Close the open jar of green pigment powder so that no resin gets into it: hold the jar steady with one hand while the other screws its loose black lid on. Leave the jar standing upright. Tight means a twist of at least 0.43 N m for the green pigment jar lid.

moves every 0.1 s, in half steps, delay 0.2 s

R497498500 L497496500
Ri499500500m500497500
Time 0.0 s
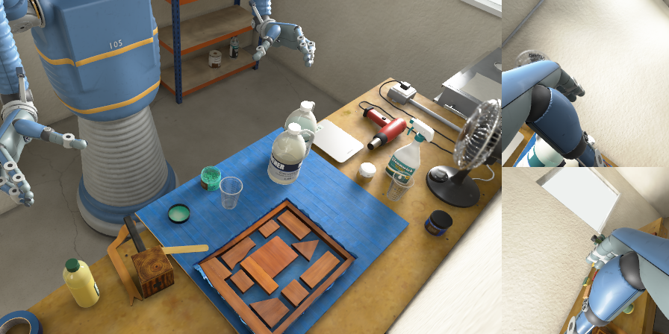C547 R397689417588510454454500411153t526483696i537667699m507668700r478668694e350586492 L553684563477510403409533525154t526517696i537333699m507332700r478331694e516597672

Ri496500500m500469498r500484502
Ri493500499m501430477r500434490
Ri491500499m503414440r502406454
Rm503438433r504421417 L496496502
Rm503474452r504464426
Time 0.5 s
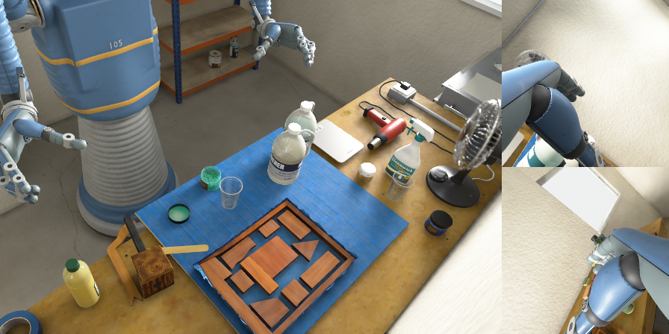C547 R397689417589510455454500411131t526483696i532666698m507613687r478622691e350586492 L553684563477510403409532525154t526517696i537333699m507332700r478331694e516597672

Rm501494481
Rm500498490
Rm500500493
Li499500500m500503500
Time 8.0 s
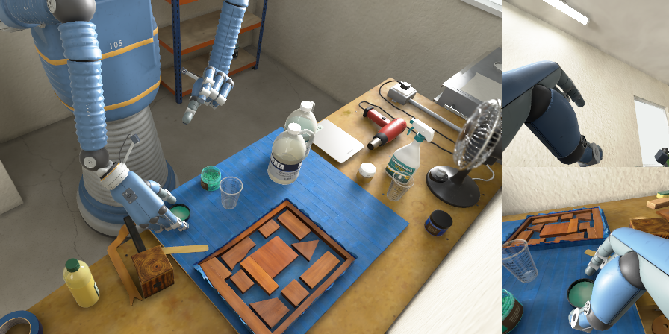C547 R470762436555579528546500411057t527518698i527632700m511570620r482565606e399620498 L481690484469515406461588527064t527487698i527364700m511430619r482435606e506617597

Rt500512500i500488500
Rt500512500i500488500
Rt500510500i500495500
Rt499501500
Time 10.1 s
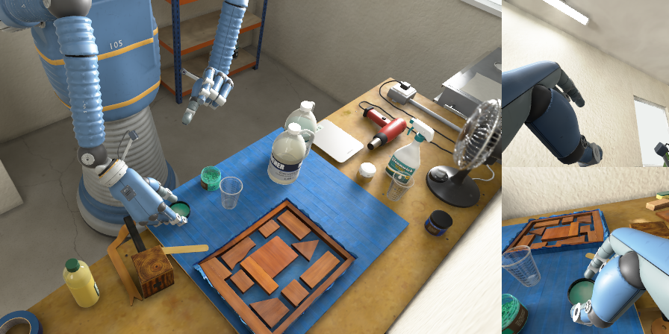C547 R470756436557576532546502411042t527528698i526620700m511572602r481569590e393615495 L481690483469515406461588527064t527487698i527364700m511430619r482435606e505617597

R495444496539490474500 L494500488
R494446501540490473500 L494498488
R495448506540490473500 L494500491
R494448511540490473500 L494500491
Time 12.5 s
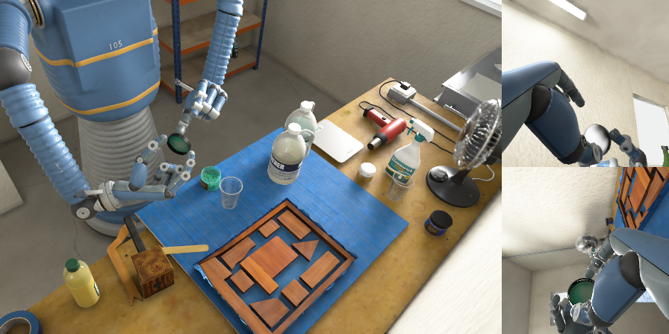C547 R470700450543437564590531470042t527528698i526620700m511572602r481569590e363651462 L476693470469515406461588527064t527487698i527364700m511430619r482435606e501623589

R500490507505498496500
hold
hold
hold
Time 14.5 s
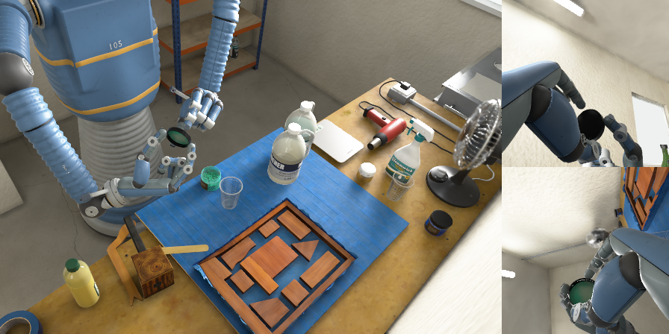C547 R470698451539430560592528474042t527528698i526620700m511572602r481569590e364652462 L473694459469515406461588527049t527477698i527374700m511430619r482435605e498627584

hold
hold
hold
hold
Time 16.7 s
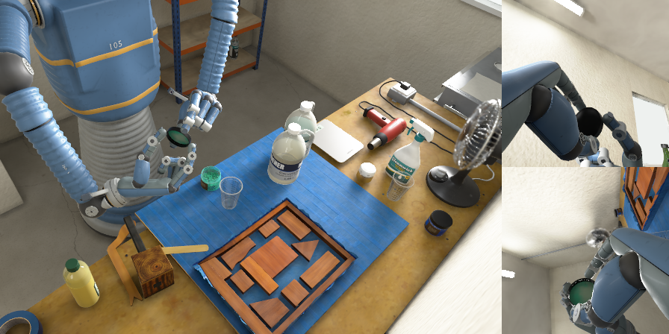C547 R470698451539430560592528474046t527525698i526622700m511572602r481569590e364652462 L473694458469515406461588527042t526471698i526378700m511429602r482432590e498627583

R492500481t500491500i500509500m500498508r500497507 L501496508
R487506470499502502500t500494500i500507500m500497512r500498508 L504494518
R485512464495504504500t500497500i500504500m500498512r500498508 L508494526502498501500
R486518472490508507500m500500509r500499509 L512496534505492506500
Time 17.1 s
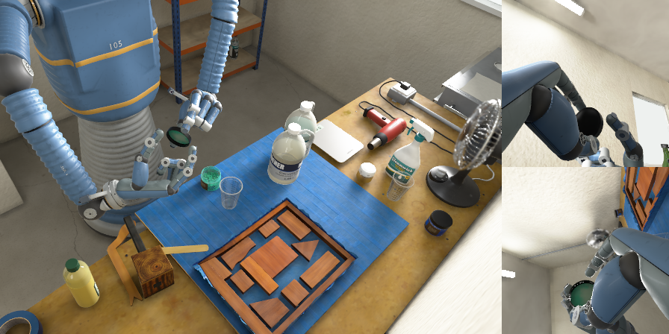C547 R469698448539430560592528474056t527518698i526630700m511570609r482566595e363654461 L473694459469515406461588527042t526471698i526378700m511428601r482431590e498627584

R490524490485510514500t500501500m500501506r500499508 L515502536512486511500
R494528508481514516500r500499506 L513508532515476516500
R497528520478516519500 L512514527520470520500
R498530523476516519500m500500501 L514516521523468522500
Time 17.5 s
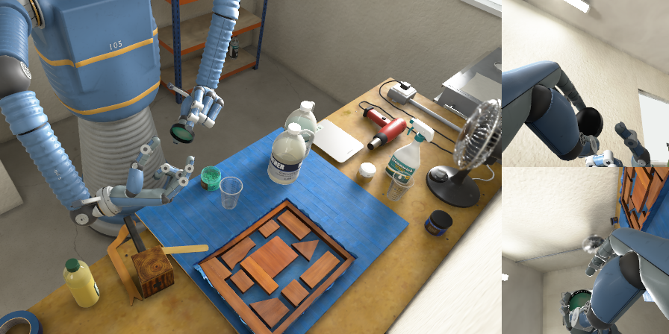C547 R468703444546437563589531467056t527519698i526631700m511570619r482565605e362652461 L476695464475519405454584528042t526471698i526378700m511428601r482431590e500623587

R499530524476516519500r500500501e498470503 L514518518525466524500
R499532524476514519500e499472504 L514520518526466522500
R501532526476514519500 L512520517526466522500
R501532526476514519500 L512518517524466521500
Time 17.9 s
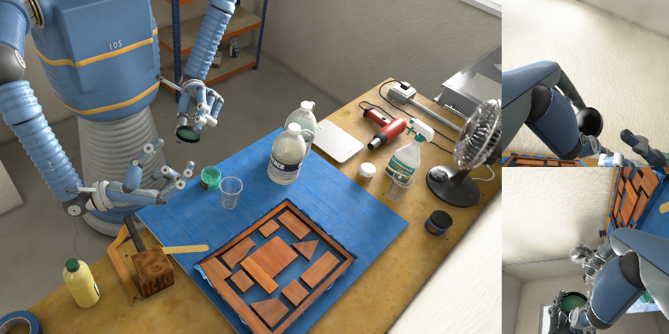C547 R468709448558451565581535454055t527519698i526631700m511570619r482565606e360645461 L479699467491529405438573529042t526471698i526378700m511428601r482431590e500619589

R501530526476514519500 L514518515523466522500
R501530528476514519500 L515520516525466524500
R501530528476514519500 L515520516525466524500
R501532528476514519500 L516518515526466522500
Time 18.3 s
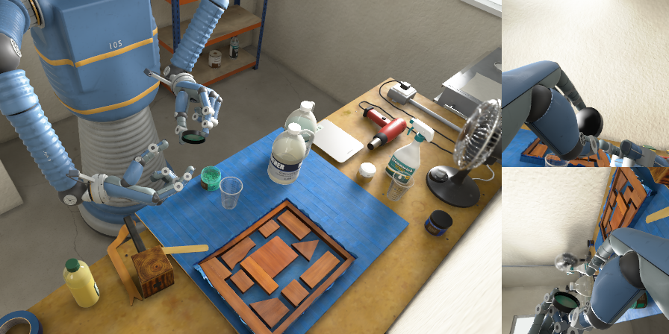C547 R469716451568467565573537442055t527519698i526631700m511570619r482565606e360637463 L482704469505542409424560524042t526471698i526378700m511428601r482431590e498616590

R502530527476514519500 L515516514526466522500
R502530527476514519500 L515516514526466522500
R503530530476514519500 L515518514526466522500
R504530531476514519500 L516518515526466522500
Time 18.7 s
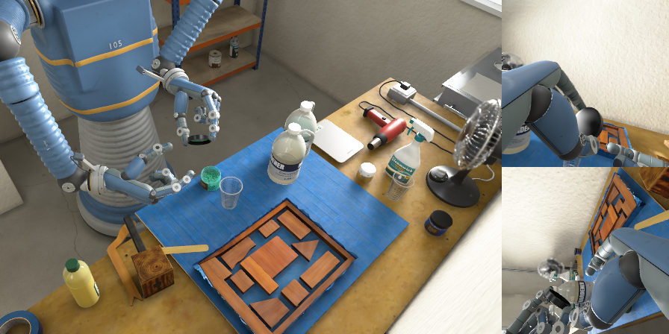C547 R470723455577484562563535431055t527519698i526631700m511570619r482565606e362630466 L486708472515556419412546515042t526471698i526378700m511428601r482431590e496614590

R503530530476514519500 L518518513526466522500
R503530530477514518500 L519518512525466524500
R502530531477514518500 L519518512525466524500
R503532532478516519500 L520518513525466524500
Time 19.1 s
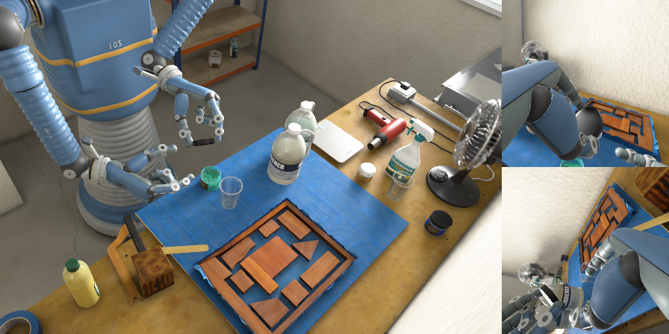C547 R470729459583501556553531421055t527519698i526631700m511570619r482565606e365624470 L489712474522570432405532502042t526471698i526378700m511428601r482431590e494613589

R504532531477516520500 L520518513523466522500
R506530532477514520500 L520518513524466521500t500477496i503523496
R506532532476514519500 L520520513524466521500
R505532534477514518500 L519520512525466524500
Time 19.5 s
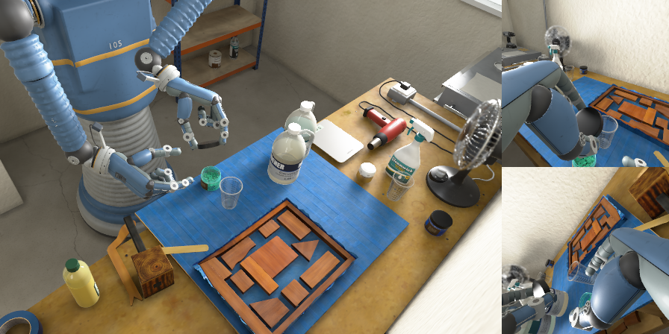C547 R471736463587517546541525412055t527519698i526631700m511570619r482565606e372619476 L493717477524582447403520486042t526471698i526378700m511428601r482431590e493614586

R506532532477514518500 L522520511525466524500
R506532532477514518500 L522520511525466524500
R508532533477514518500 L522520511523466522500
R509532532478514519500e581506566 L518524509523466522500
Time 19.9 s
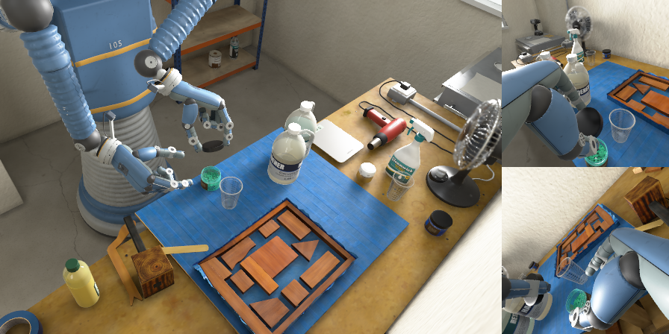C547 R472743467588532535531517406055t527519698i526631700m511570619r482565606e382617484 L496721479521591465406510469042t526471698i526378700m511428601r482431590e491619582

R514532528478516519500e583508570 L516524505523466522500
R518532523476516519500e582512574 L513528502523468522500
R523532520476516519500e579518574 L510530500522468521500
R525532516477514518500 L507532498522468521500
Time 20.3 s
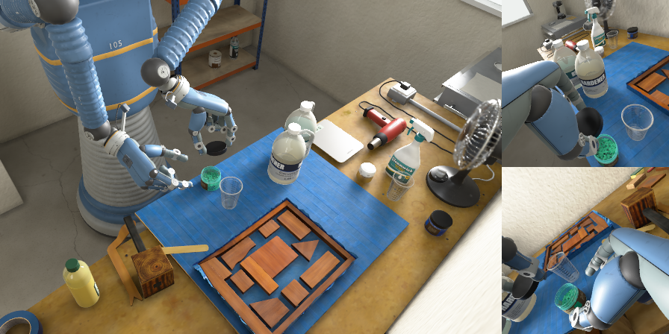C547 R473750470586546522521507402055t527519698i526631700m511570619r482565606e395617495 L499726481513598483413503451042t525471698i526378700m511428601r482431590e488628575

R526528515478514516500e558524556 L504532498520470520500
R523522512482512514500e536524532 L501526498516476515500
R517516510487508510500e519518514 L500518500510482510500
R510508507e509514502 L499508502505490504500
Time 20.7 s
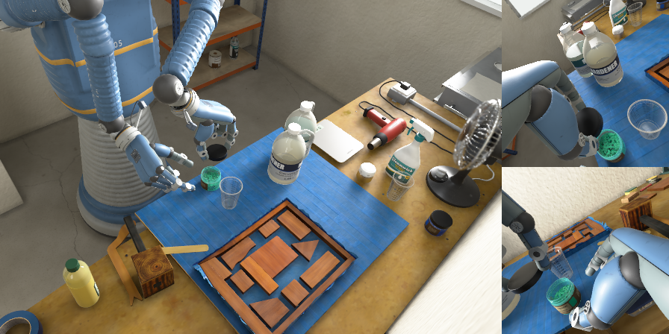C547 R477756471582556508513496401055t527519698i526631700m511570619r482565606e405619506 L499732480502600497423500436042t525471698i526378700m511428601r482431590e481640567

Re504512495
L499498504
R502496504500500500500
hold
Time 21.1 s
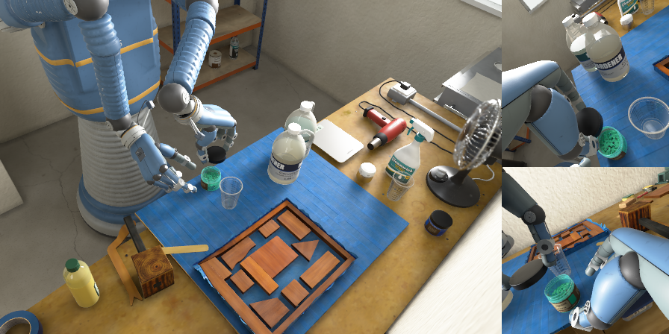C547 R478757471581559505511493401055t527519698i526631700m511570619r482565606e406620506 L499733480500600500426500432042t525471698i526378700m511428601r482431590e478644564

hold
hold
hold
hold
R497498500
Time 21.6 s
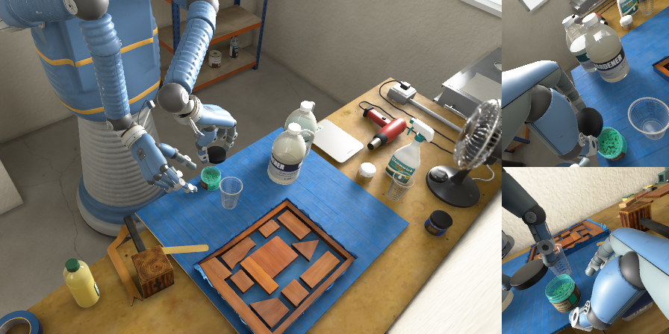C547 R478757472581559505511493401055t527519698i526631700m511570619r482565606e406620507 L499733480501600500426500433042t525471698i526378700m511428601r482431590e478643565

hold
hold
R500496503
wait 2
R512500504t500502500i500499500e498514489
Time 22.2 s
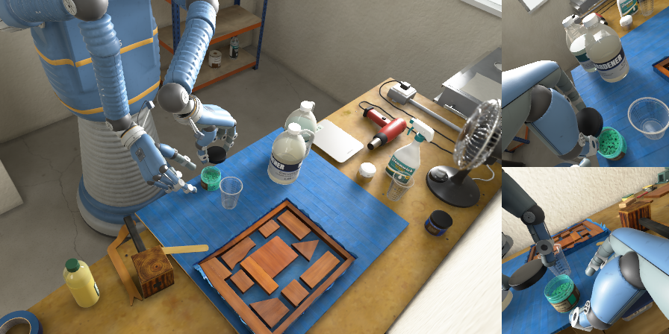C547 R478757471581559505511493401055t527519698i526631700m511570619r482565606e406620506 L499733480501600500426500433042t525471698i526378700m511428601r482431590e478643565

R525504506t500507500i501493500m500500498r500500498e496520479 Lt502477496
R543510510t500502500i501498500m500501500r500499500e495528474
R554514511t500508499i501492499m500500497r500500498e505532484
R557512510t500499500i500501500m500500501r500500501e512532497 L501498506
R553508510e516528505
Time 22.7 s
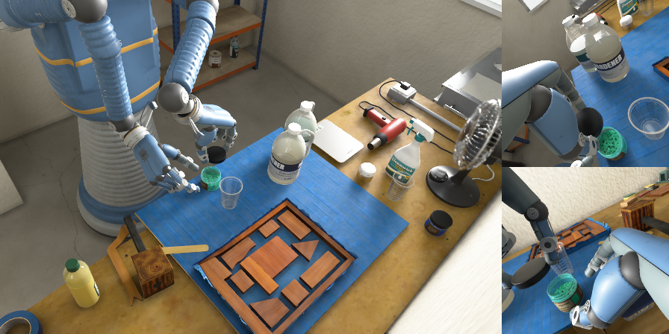C547 R483759472581559505511493401050t527523698i527627700m511570619r482564606e406623504 L499733480501600500426500433042t526471698i526378700m511428601r482431590e478643565

R538504509497502500500m500500502e508522496
R527498508e500518487
R514496505e496516485
R506496502500500500500e497512488
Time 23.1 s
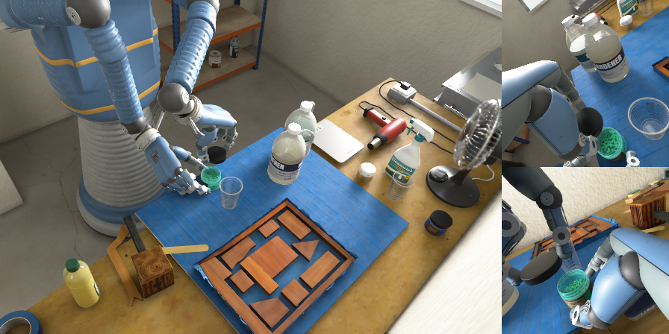C547 R491761473581559505511493401050t527522698i527627700m511570619r482565606e407625504 L499733480501600500426500433042t526471698i526378700m511428601r482431590e479643565

hold
hold
hold
Rt500508500i500496500
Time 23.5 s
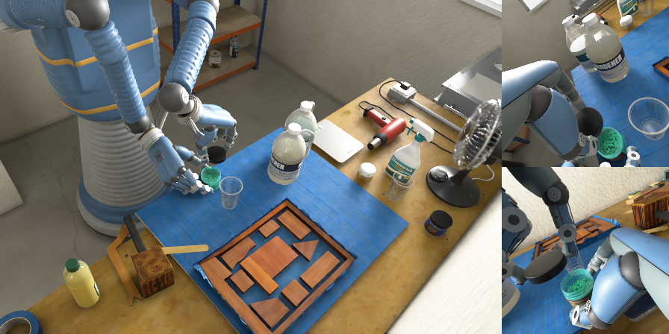C547 R492761473581559504510493401050t527522698i527627700m511570619r482565606e407625503 L499733480501600500426500433042t526471698i526378700m511428601r482431590e479643565

Rt500515500i500488500
Rt500515500i500488500
Rt500498500i501488500
Rt500512498i501487498m500500498r500500498
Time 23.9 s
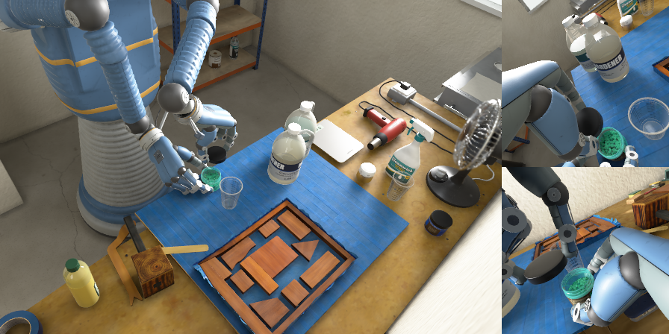C547 R492761473581559504511493401038t527531699i527621700m511570619r482565606e407625503 L499733480501600500426500433042t526471698i526378700m511428601r482431590e479643565

Rt501527494i503474494m500499495r500500495
Rt502541490i505465490m500499495
Ri505465491m500500495r500500495
Rm500500495r500500495
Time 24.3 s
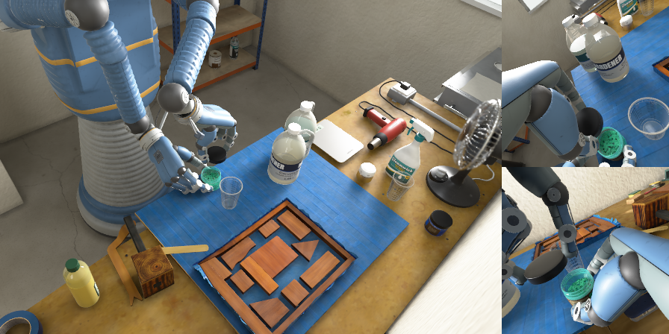C547 R492761473581559504511493401037t527530698i527617700m511569615r482565602e406625503 L499733480501600500426500433042t526471698i526378700m511428601r482431590e479643565

Rm500500495
Rm500500495r500501496
Rm500500495r500501496
Rm500500495r500501496
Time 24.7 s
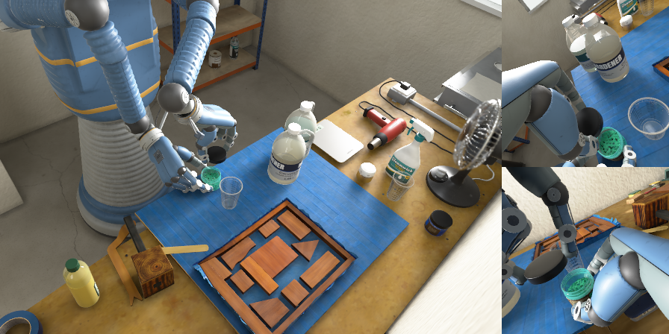C547 R492761473581559504510493401036t527531698i526617700m511569609r482565597e406625503 L499733480501600500426500433042t526471698i526378700m511428601r482431590e479643565

Rm500500495r500501496 L499498504
R499492504 L499502504
R501488508500498500500m500502498r500502498 L499506504
R505486514500494500500 L499514504
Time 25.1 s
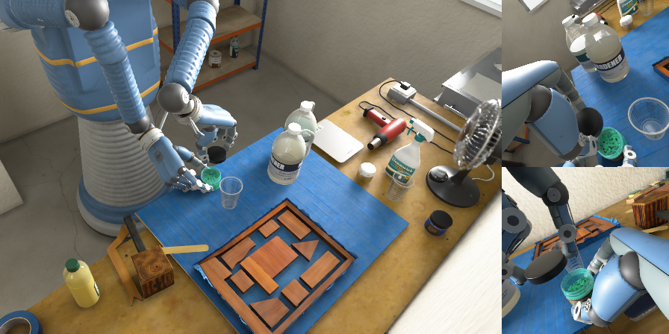C547 R492761473581559504510493401036t526531698i526617700m511570603r482566592e406625503 L499734480501600500426500433042t526471698i526378700m511428601r482431590e479643565

R510486523500490500500m500502499r500502499 L500518507
R514492531498488499500 L500522507500500503500
R516498535498488499500 L500522507
R513504530501490498500 L501522506
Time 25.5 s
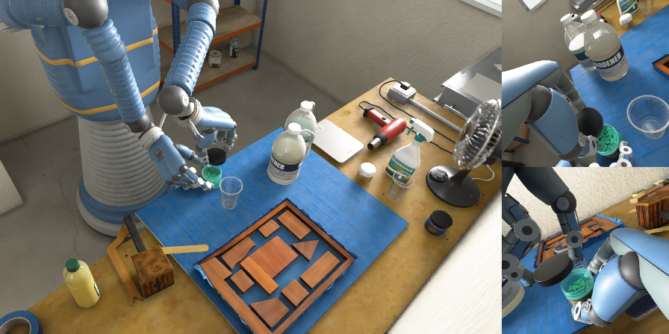C547 R494759476580559508515493401038t526531698i526617700m511572601r481569590e406624503 L499737480500600500426500433042t526471698i526378700m511428601r482431590e479645564

R508506519501492498500 L499520504
R503506510 L499514504
R499504504 L499508504
hold
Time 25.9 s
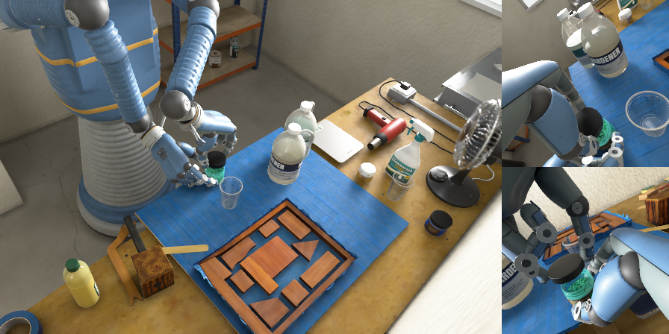C547 R495761480580558512520493402038t526531698i526617700m511572601r481569590e406626503 L499741481499600500426500433042t526471698i526378700m511428601r482431590e479647564

hold
hold
L499498504
hold
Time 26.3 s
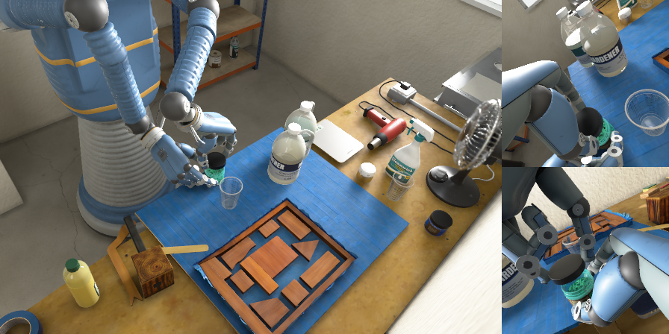C547 R495761480580558512520493402038t526531698i526617700m511572601r481569590e406626502 L499741481499600500426500433042t526471698i526378700m511428601r482431590e479648564

hold
L498498506
hold
hold
hold
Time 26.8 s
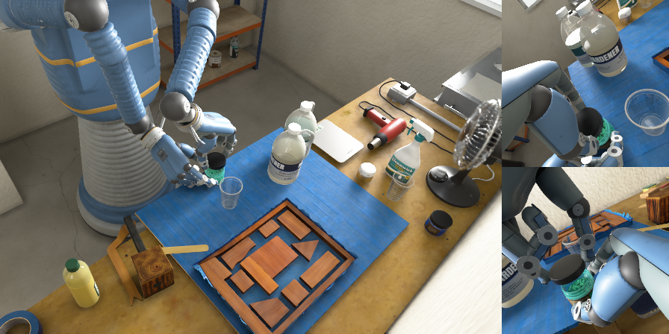C547 R495761480580558512520493402038t526531698i526617700m511572601r481569590e406626502 L499742481499600500426500433042t526471698i526378700m511428601r482431590e479648564

L499504504
L500512503
L500526503
L499532502
L498532503
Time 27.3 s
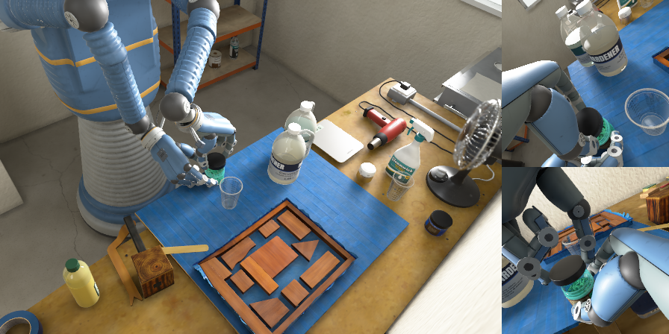C547 R495761480580558512520493402038t527531698i526617700m511572601r481569590e406626502 L499743481499600500426500433042t526471698i526378700m511428601r482431590e479649564

L498526503
L499518504
L499514504
L499508504
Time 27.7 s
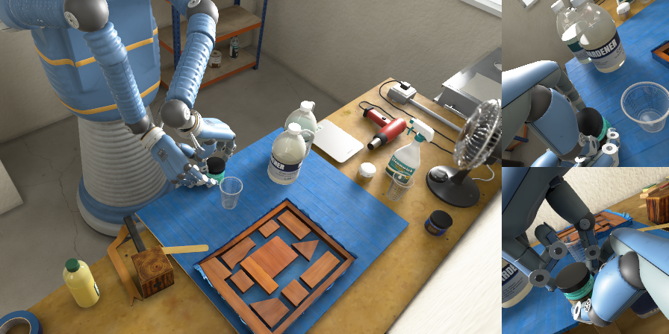C547 R495761480580558512520493402038t527531698i526617700m511572601r481569590e406626502 L499748480499600500426500433042t526471698i526378700m511428601r482431590e479652563

L499504504
hold
L501500506
hold
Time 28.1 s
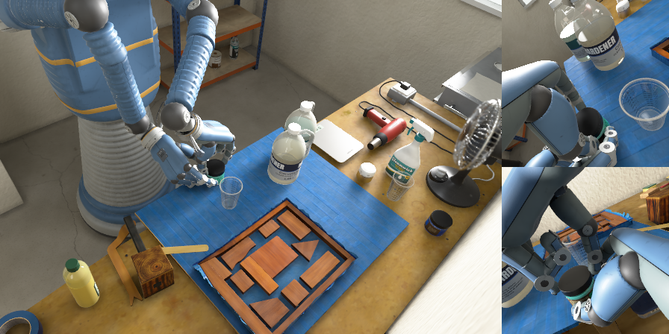C547 R495761480580558512520493402038t527531698i526617700m511572601r481569590e406626502 L499750480499600500426499433042t526471698i526378700m511428601r482431590e479653563

hold
L499500504500512500500
L500500503500536500500
L502502504500560500500
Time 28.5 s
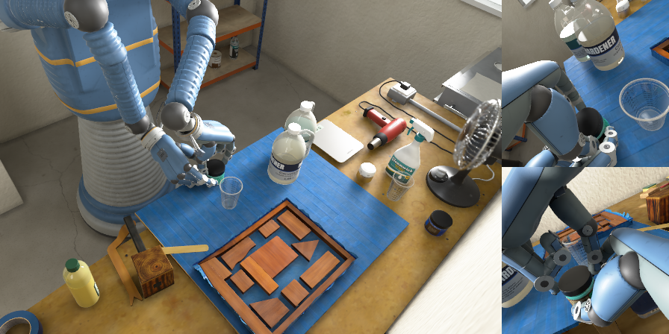C547 R495761480580558512520493402038t527531698i526617700m511572601r481569590e406626502 L499750480499600500426499433042t526471698i526378700m511428601r482431590e479653563

L502502504500576500500
L501500506500584500500
L499500504500586500500
L499500504500586500500
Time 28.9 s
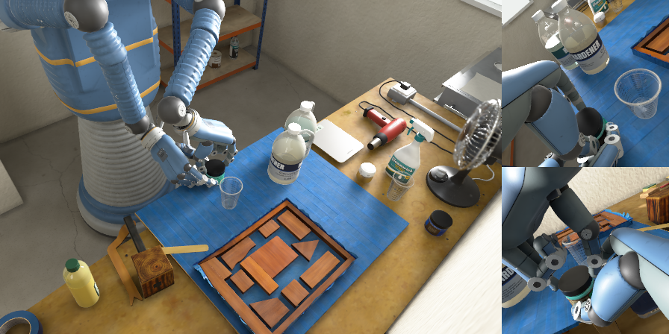C547 R495761480580558512520493402038t527531698i526617700m511572601r481569590e406626502 L499750480499600500408500460042t526471698i526379700m511428601r482431590e488644570

L500500503500586500500
L500500503500586500500
L500500503500586500500
L499500504500586500500
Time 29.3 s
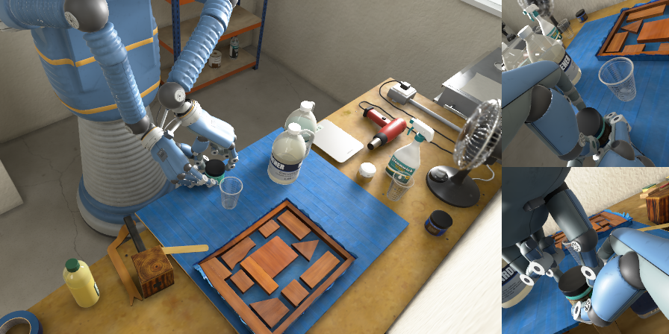C547 R495761480581558512520493402037t527531698i526617700m511572601r481569590e406626502 L499750480500600501400500509042t526471698i526379700m511428601r482431590e499635580

L499500504499584502500
L499498504499584502500
L499498504499586502500
L498500503497586500500
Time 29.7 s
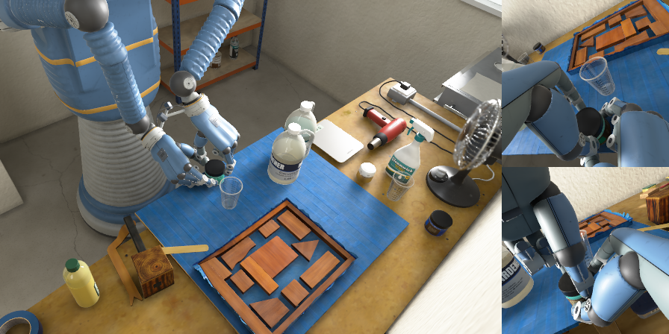C547 R495761480580558512520493402037t527531698i526617700m511572601r481569590e406626502 L499750480500600502417499555042t526471698i526379700m511428601r482431590e509632592

L498500503497586500500
L498500503497584500500
L498500503499582502500
L499498502498566503500
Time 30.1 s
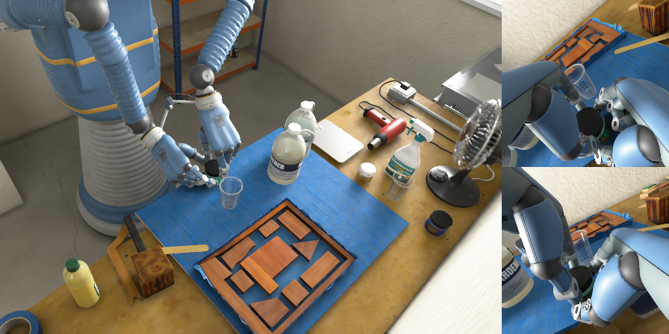C547 R495761480580558512520493402037t527531698i526617700m511572601r481569590e406626502 L499751480501600502453499588042t527471698i526378700m511428601r482431590e517632603

L499498502496540502500
R499498502 L499498502496518502500
hold
hold
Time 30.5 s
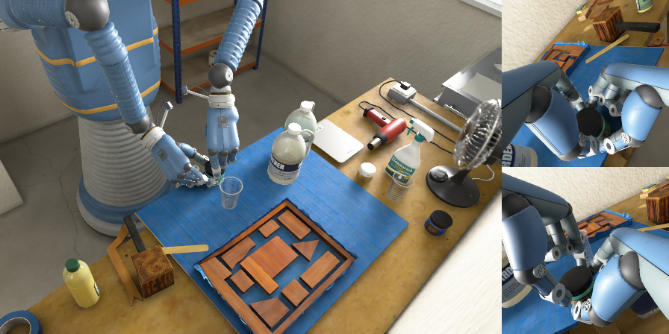C547 R496761480580558512520493402037t527531698i526617700m511572601r481569590e406626502 L499751480501600501486499599042t527471698i526379700m511428601r482431590e521633608

hold
L496496502t501483498i503517498
Lt500494499i501506499
L496494502t500501500i500499500
L497492500t500502500i500498500
L497486500t500503500i500497500
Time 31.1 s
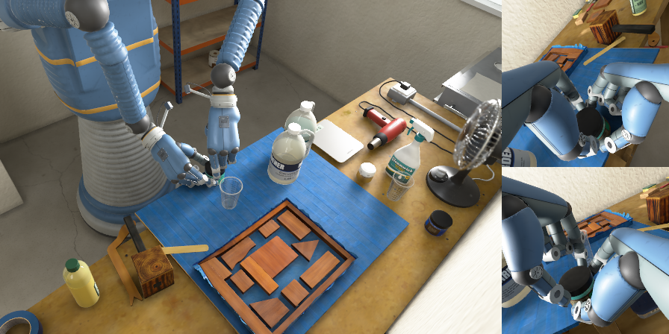C547 R496761480580558512520493402038t527531698i526617700m511572601r481569590e406626502 L499750481500600501487499599044t527473698i526377700m511428601r482431590e521633608

L497482500500498500500t500504500i500496500
L498478503500486500500t500507500i500494500m500501508r500502507
L498478506500470500500t500505500i500498500m500503511r500502508e488490486
L499482504501448498500t500502500m500502512r500502508e480492473
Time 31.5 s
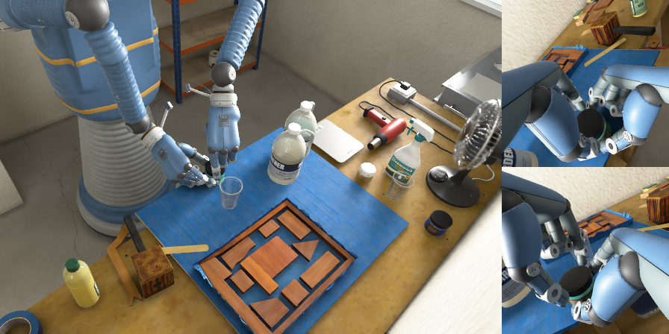C547 R496761480580558512520493402037t527531698i526617700m511572601r481569590e406626502 L499748480500600500485500599051t527477698i526373700m511429603r482432591e521632609

L499488502501430498500t500499500m500500509r500501509e471498456
L497494500501412498500m500499507r500502508e454500431
L497498500501398498500r500501506
L496496499501388498500t500499500
